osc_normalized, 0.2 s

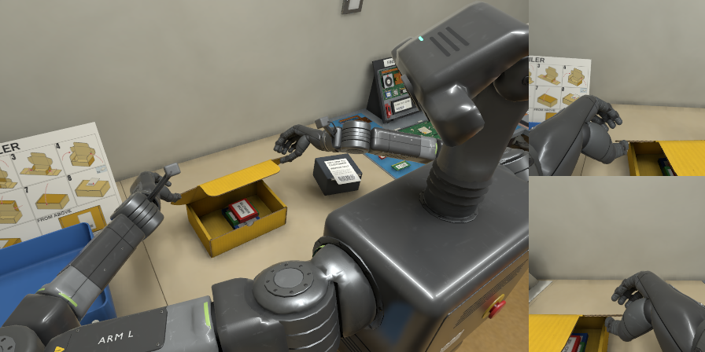R 510 -113 964, 32 62 -72, 94 -28 18, 29, tips 15 24 124, 21 68 125, 4 69 125, -12 68 122, -27 71 109. L 515 211 974, 29 -63 -72, -95 -24 -18, 29, tips 15 -26 125, 21 -68 125, 4 -70 125, -12 -69 121, -27 -71 109. Base. Camera -134 380 1566, 63 -43 -65, -54 -84 2

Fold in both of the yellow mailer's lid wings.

[0.018, 0.044, -0.049, 0.000, 0.000, 0.000, 0.48, 0.000, 0.028, -0.006, 0.000, -0.014, -0.006, 0.000, 0.006, 0.000, 0.000, 0.000, 0.000, 0.000, 0.000, 0.000, 0.022, -0.081, -0.072, 0.006, 0.014, -0.017, 0.49, 0.001, -0.007, 0.000, 0.000, 0.012, 0.000, 0.000, 0.026, 0.000, 0.000, 0.000, 0.000, 0.000, 0.000, 0.000, 0.000, 0.000, 0.000]
